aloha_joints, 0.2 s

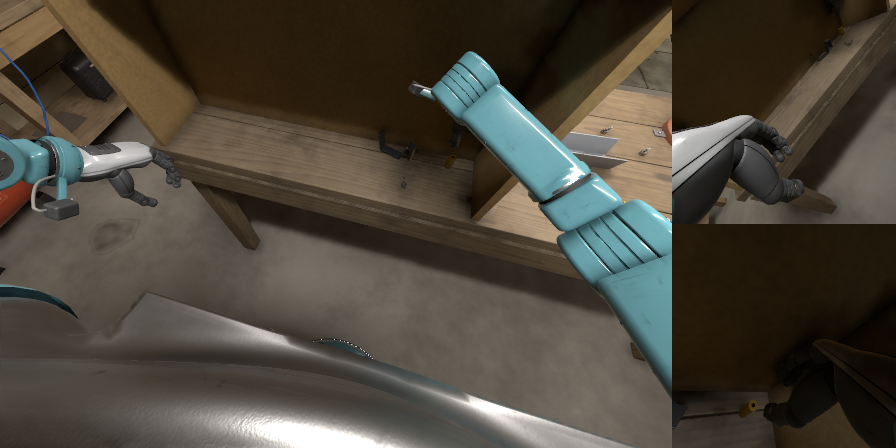R joints 72 10 -61 74 8 -98 82, 665 -136 107, 13 -11 -99, 78 -61 17, 36, tips 15 21 125, 23 72 126, 6 72 125. L joints -32 48 49 135 68 -69 -2, 351 417 113, 3 -1 -100, -98 21 -3, 37, tips 15 -21 124, 24 -73 126, 7 -73 125. Torso joints 220. Base. Camera 167 18 514, 45 13 -88, 27 -96 0
[-0.558, 0.833, 0.856, 2.364, 1.188, -1.211, -0.033, 0.38, 0.015, -0.021, 0.124, 0.024, -0.073, 0.126, 0.007, -0.073, 0.125, 1.265, 0.179, -1.064, 1.294, 0.136, -1.719, 1.430, 0.38, 0.015, 0.021, 0.125, 0.023, 0.072, 0.126, 0.006, 0.072, 0.125, 0.220, 0.000, 0.000, 0.000]

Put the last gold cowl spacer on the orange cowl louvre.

[-0.557, 0.835, 0.854, 2.363, 1.188, -1.211, -0.033, 0.39, 0.015, -0.021, 0.125, 0.024, -0.073, 0.126, 0.007, -0.073, 0.125, 1.256, 0.155, -1.065, 1.226, 0.111, -1.695, 1.465, 0.38, 0.015, 0.021, 0.125, 0.023, 0.072, 0.126, 0.006, 0.073, 0.126, 0.220, 0.000, 0.000, 0.000]
